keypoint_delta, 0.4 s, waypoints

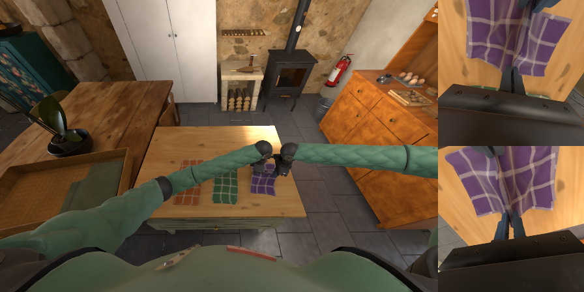R 319 760 423, -4 100 1, 11 0 99, 10. L 211 761 437, 4 100 0, -12 1 -99, 3. Base. Head 0 50. Camera 1608, 0 77 64, 100 0 0

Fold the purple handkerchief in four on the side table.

R501458507500500505499500496 L499458505500499493501499502 B499500500
